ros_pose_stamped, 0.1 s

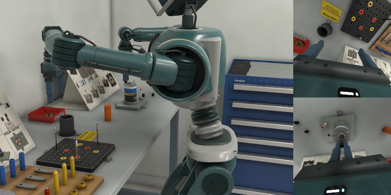R 309 -458 136, 0 0 -100, 8 100 0, 13. L 483 21 187, 0 0 -100, 0 100 0, 110. Base. Camera 28 1324 570, 10 -95 -28, -99 -10 1
right_pose: {position: {x: 0.3094, y: -0.4581, z: 0.1364}, orientation: {x: -0.039, y: -0.999, z: 0.001, w: 0.000}}
right_gripper: {position: 0.0125}
left_pose: {position: {x: 0.4831, y: 0.0210, z: 0.1875}, orientation: {x: -0.001, y: 1.000, z: 0.000, w: 0.000}}
left_gripper: {position: 0.1100}
base: {forward: 0.0000, left: 0.0000, turn_left: 0.000}

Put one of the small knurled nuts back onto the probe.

right_pose: {position: {x: 0.3095, y: -0.4578, z: 0.1433}, orientation: {x: -0.039, y: -0.999, z: 0.000, w: -0.001}}
right_gripper: {position: 0.0000}
left_pose: {position: {x: 0.4830, y: 0.0212, z: 0.1876}, orientation: {x: -0.001, y: 1.000, z: 0.000, w: 0.000}}
